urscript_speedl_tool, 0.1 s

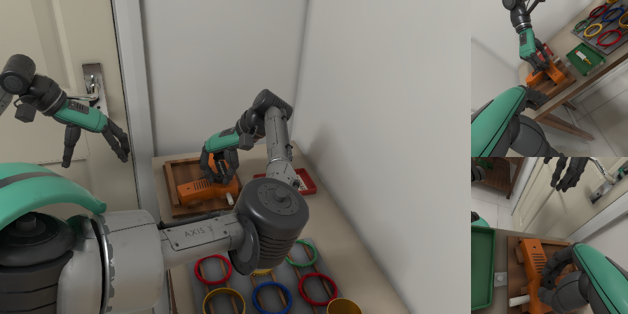R -17 601 757, 0 100 -2, -94 0 35, 18, tips 17 31 124, 24 63 125, 6 65 125, -10 43 56, -22 42 51. L -277 530 718, 0 100 0, -97 0 -25, 96, tips 15 12 123, 21 -106 124, 4 -106 125, -13 -107 122, -28 -104 102. Base. Camera 659, 2 58 81, 100 -3 0

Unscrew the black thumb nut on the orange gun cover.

speedl(in_tool([0.005, -0.002, 0.007, 0.05, -0.01, 0.90]), a=5) # right
rq_move(214) # right
set_thumb([0.001, -0.039, 0.010]) # right
set_index([0.010, 0.031, 0.000]) # right
set_middle([0.000, 0.031, 0.000]) # right
set_ring([0.000, 0.000, 0.000]) # right
set_little([0.000, 0.000, 0.000]) # right
speedl(in_tool([0.000, 0.000, 0.000, 0.00, 0.00, 0.00]), a=5) # left
rq_move(0) # left
set_thumb([0.000, 0.000, 0.000]) # left
set_index([0.000, 0.000, 0.000]) # left
set_middle([0.000, 0.000, 0.000]) # left
set_ring([0.000, 0.000, 0.000]) # left
set_little([0.000, 0.000, 0.000]) # left
set_base([0.000, 0.000, 0.00])
